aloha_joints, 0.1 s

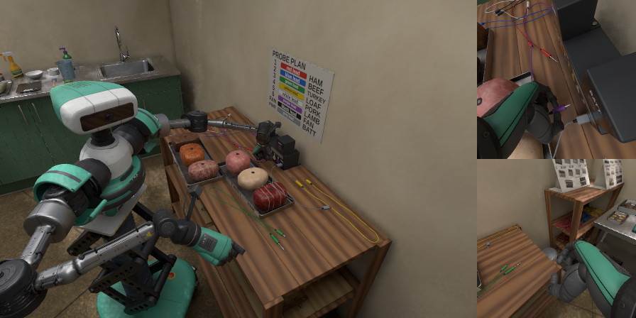R joints 107 75 -90 117 75 -54 82, 537 -214 239, 18 56 -81, 94 -35 -3, 11, tips 18 28 106, 18 66 107, 6 44 74, -10 40 66, -21 39 60. L joints 72 56 -63 69 57 -98 154, 568 483 52, 45 -6 -89, 68 -62 39, 1, tips 18 -35 106, 20 -56 108, 7 -45 63, -10 -43 56, -22 -42 51. Torso joints 264. Base. Camera 673 -716 905, -18 80 -57, 98 21 0
[1.259, 0.976, -1.103, 1.210, 0.998, -1.704, 2.684, 0.01, 0.018, -0.035, 0.106, 0.020, -0.056, 0.108, 0.007, -0.045, 0.063, -0.010, -0.043, 0.056, -0.022, -0.042, 0.051, 1.865, 1.312, -1.576, 2.049, 1.309, -0.944, 1.430, 0.12, 0.018, 0.028, 0.106, 0.018, 0.066, 0.107, 0.006, 0.044, 0.074, -0.010, 0.040, 0.066, -0.021, 0.039, 0.060, 0.264, 0.000, 0.000, 0.000]

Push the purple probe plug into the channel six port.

[1.245, 0.955, -1.106, 1.150, 0.972, -1.627, 2.649, 0.01, 0.021, -0.050, 0.097, 0.022, -0.042, 0.099, 0.007, -0.045, 0.062, -0.011, -0.043, 0.055, -0.022, -0.042, 0.050, 1.865, 1.313, -1.576, 2.050, 1.309, -0.944, 1.430, 0.12, 0.018, 0.028, 0.106, 0.018, 0.066, 0.107, 0.006, 0.044, 0.074, -0.010, 0.041, 0.066, -0.021, 0.039, 0.060, 0.264, 0.000, 0.000, 0.000]
